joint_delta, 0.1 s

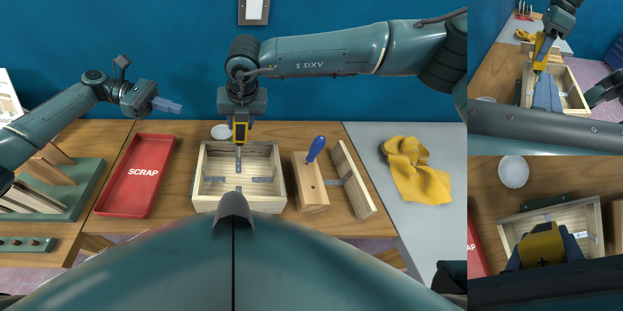R joints 99 17 -103 94 -96 76 -100, 494 -19 985, 25 0 -97, -2 -100 0, 42. L joints 58 44 -58 70 143 -81 -89, 509 151 1029, -17 -96 -22, -98 18 -1, 0. Torso joints 423. Base. Head 0 52. Camera 105 0 1343, 62 0 -79, 0 -100 0

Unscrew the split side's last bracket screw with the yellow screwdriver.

R500499501496500500497490 L499500500500500500500500 B500500500
